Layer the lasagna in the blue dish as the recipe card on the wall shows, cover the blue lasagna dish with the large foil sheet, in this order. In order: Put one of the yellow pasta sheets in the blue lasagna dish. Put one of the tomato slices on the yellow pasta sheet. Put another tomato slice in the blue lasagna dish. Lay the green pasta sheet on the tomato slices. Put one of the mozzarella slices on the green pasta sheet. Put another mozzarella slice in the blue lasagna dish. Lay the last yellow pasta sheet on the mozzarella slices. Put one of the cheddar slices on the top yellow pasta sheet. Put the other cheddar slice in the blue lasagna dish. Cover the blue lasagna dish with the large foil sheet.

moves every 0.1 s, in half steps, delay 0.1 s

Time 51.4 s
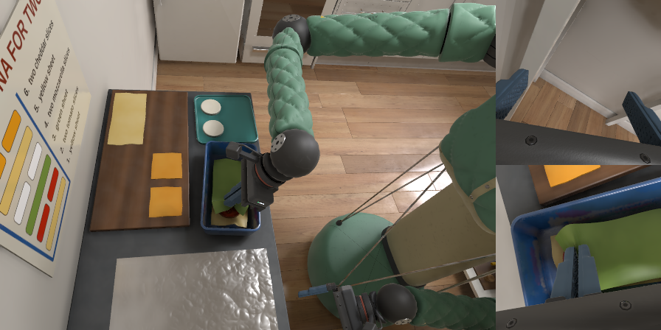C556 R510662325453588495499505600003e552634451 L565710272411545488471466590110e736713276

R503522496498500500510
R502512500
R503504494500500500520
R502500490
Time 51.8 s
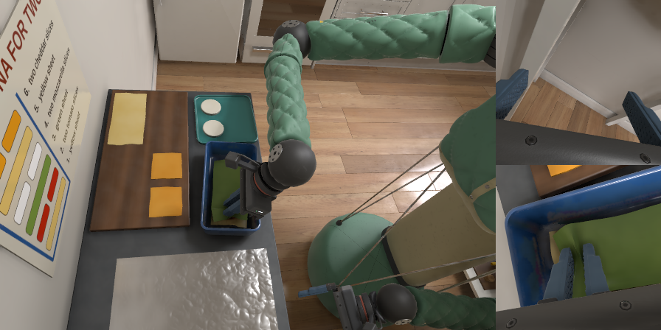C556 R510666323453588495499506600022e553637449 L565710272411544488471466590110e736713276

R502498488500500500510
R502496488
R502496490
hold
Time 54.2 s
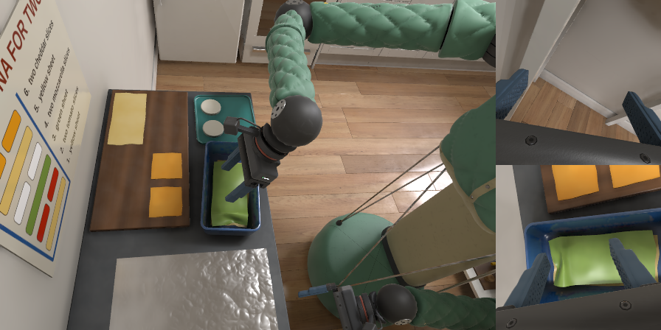C556 R508648333454588488483504598069e552627457 L565710272411544488471466590110e736712276

R488510589502464498500
R488510587502466498500
R488510587504466501500
R490510586504466501500
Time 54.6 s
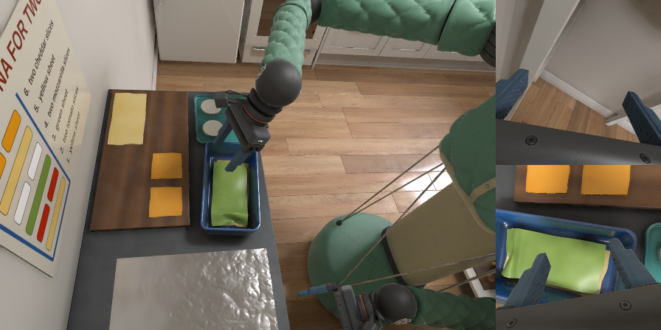C556 R505651352460589479458503591069e562624479 L565709272411544488471466590110e736713276

R490510586502466498500e552478579
R488510587502466498500
R489510585502466498500
R491510584502466498500
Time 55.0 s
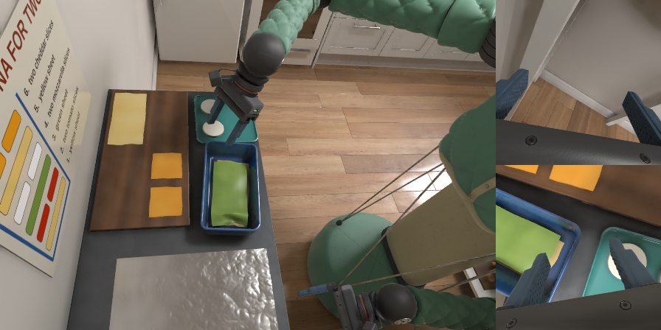C556 R502653371467590471436501577069e574620497 L565709272411544488471466590110e736713276

R492508576502470500500
R493504560502478500500
R496502538502484500500
R499500516
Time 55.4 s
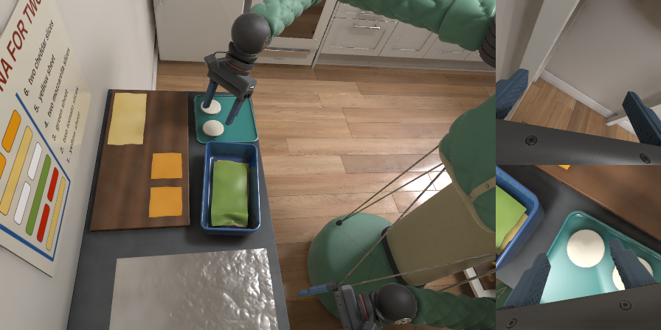C556 R500656386473590466422501563069e584617508 L565709272411544488471466590110e736713276

hold
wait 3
R502496498
R503496496
hold
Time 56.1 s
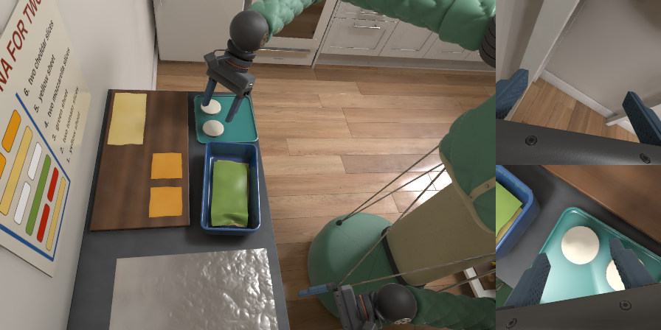C556 R500656388474590466421500561069e586616509 L565709272411544488471466590110e736713276

hold
hold
R497514491
R492532487502500500500
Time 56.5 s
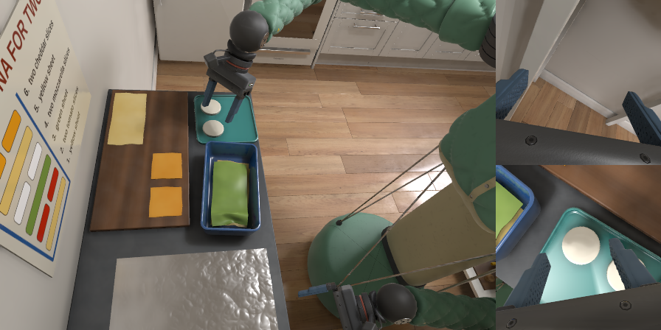C556 R500656387474590466421500561069e586616509 L565709272411544488471466590110e736713276

R490542484
R492544487
R497542491e494514489
R501532496
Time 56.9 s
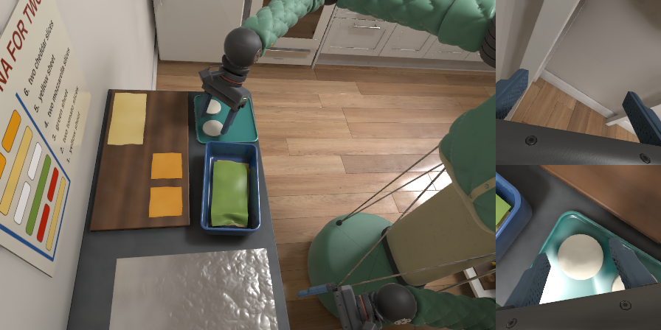C556 R497666384474591467421500561069e584620506 L564710272411545488471466590110e736713276

R502516498
hold
hold
R502496498500500500484
hold
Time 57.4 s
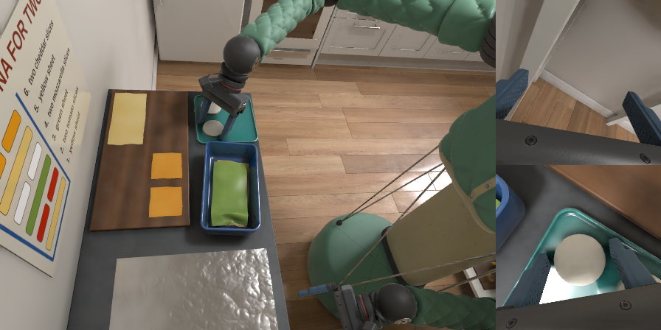C556 R497670384474591466421500561069e584621506 L565709272411544488471466590110e736713276

hold
hold
hold
hold
R502478498
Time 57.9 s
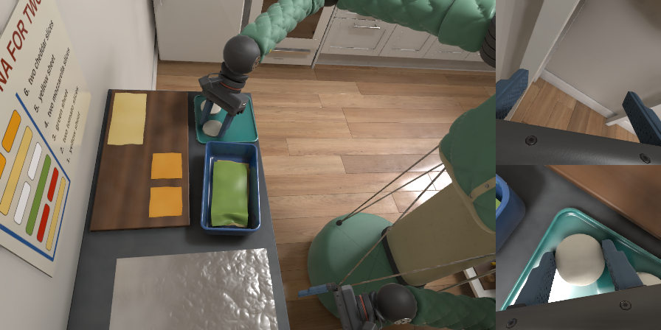C556 R497670384474591466421500561054e584621506 L565709272411544488471466590110e736713276

R502456498
R502428498
R504408490
R510410463500502500500
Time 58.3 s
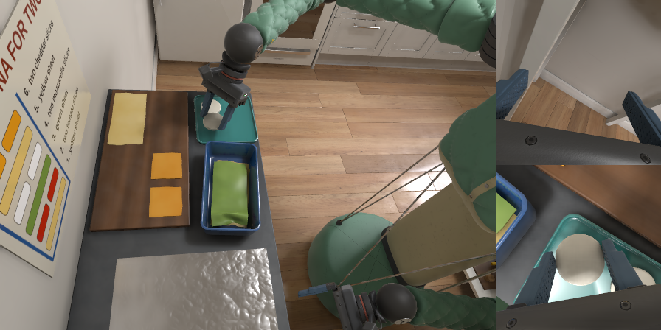C556 R497659384474590466421500561054e583619506 L565710272411544488471466590110e736713276

R517432434500504500500
R520458410502504500500e444496443
R523482396502506500500e440506432
R525496391500506500500e443516426
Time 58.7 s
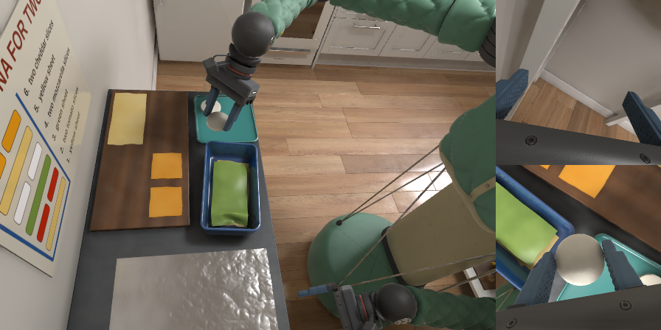C556 R501647369473591468423500563054e575615499 L565709272411544488471466590110e736713276

R527498391500506500500e443516422
R527496393500506500500
R527496393500506500500
R524496397500506500500
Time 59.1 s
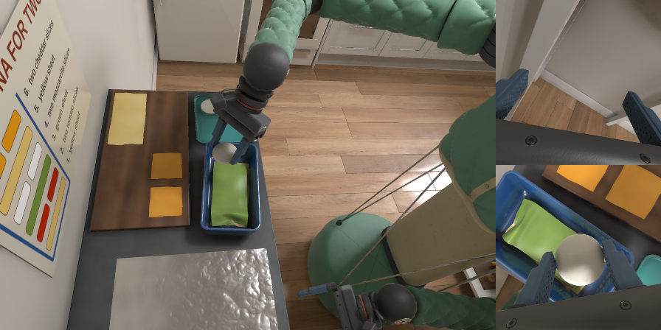C556 R506647346472591469426500567054e562618482 L565710272411545488471466590110e736713276

R523496402
R518496426500502502500
R514496450498502502500
R508496475
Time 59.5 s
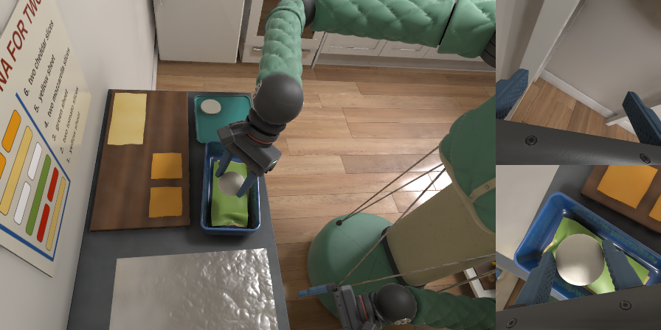C556 R510647328471591470428499569054e554621466 L564710272411545488471466590110e736713276

R503496492500502500500
R502496500
hold
hold
hold
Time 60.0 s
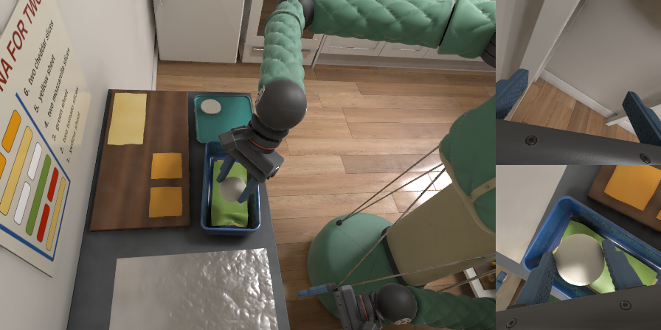C556 R510647326470591470428500570054e552621463 L565710272411544488471466590110e736713276

R502498500
hold
R502498500
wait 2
R502510500
R502528500
R502546500
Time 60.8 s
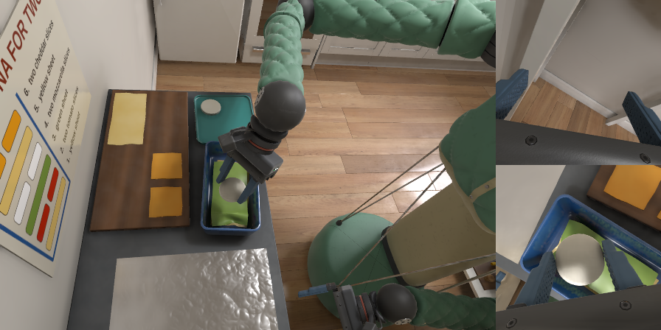C556 R510649326470591470428500570054e553622463 L565710272411544488471466590110e736713276

R502558498
R502556498500498500500
R502546498
R502534500e506514501
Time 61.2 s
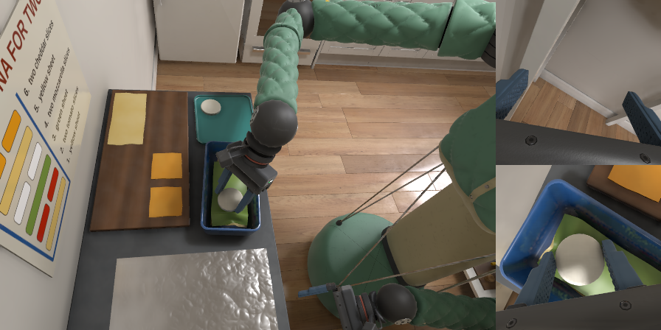C556 R510661326471591470428500569054e555627463 L565710272411545488471466590110e736713276

R504526501500500500512e504508501
R502512500
hold
R502498498
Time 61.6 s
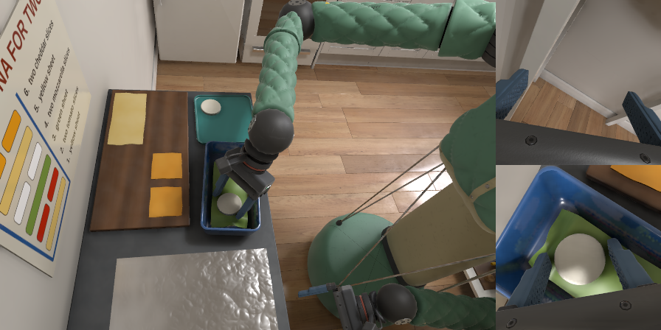C556 R510666326471591469428500569066e556629464 L565710272411544488471466590110e736713276

hold
hold
R502496500
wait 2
R502480500
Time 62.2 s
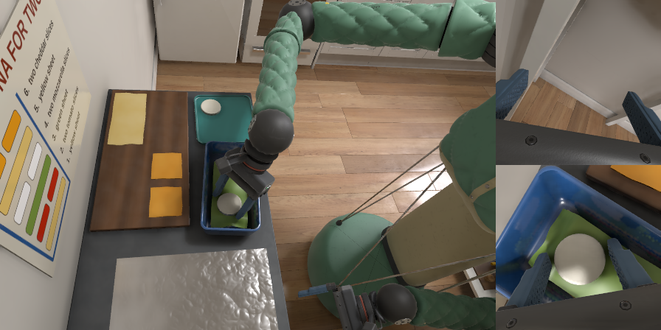C556 R510666326471591469428500569066e556629464 L565710272411544488471466590110e736713276

R502460500
R502434502
R500418510500502500504
R495430542500504500500
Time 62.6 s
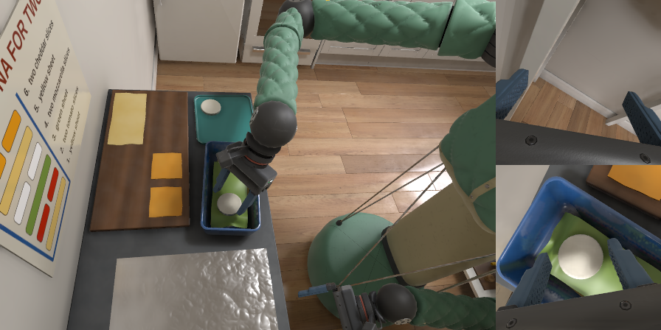C556 R510658326471591469428500569066e555626464 L565710272411544488471466590110e736713276

R490452573500506500500
R487482593500506500500
R484500599500506500500
R484510603500508500500e548492580
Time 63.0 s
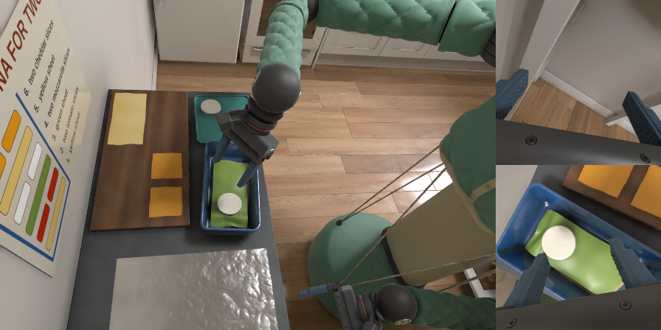C556 R508648340469591470430500572070e559621475 L565709272411544488471466590110e736713276

R486510601500508500500e551490577
R486510603500508500500e553490573
R486510601500508500500
R486510599500508500500
